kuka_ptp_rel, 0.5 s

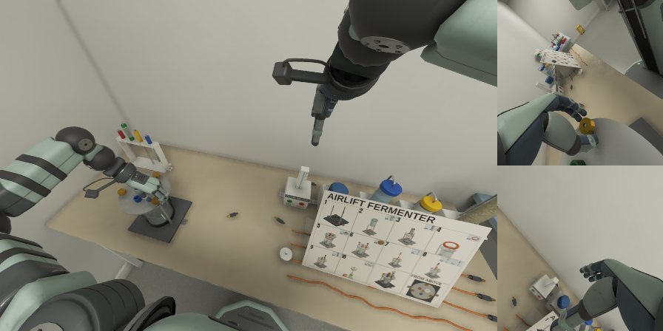R joints 158 8 69 88 75 -31 -12, 457 -22 513, 0 0 -100, 100 0 0, 81, tips 13 -10 103, 18 89 104, 3 90 105, -11 90 102. L joints 112 87 74 94 83 -37 -160, 356 415 199, 0 0 -100, -17 99 0, 33, tips 13 -16 104, 20 -62 105, 5 -62 105, -8 -34 53. Torso joints 745. Base. Camera 130 25 718, 66 19 -73, 28 -96 0

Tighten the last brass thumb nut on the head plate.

R: PTP_REL {A1 -0.09, A2 0.04, A3 -0.08, A4 -0.05, A5 -0.05, A6 0.04, A7 -0.07}
L: PTP_REL {A1 4.54, A2 17.73, A3 1.26, A4 22.13, A5 -14.41, A6 23.54, A7 48.41}
L: GRIP(33.8)
L: SET_ring({ring_x 0.0, ring_y 0.0, ring_z 1.0})
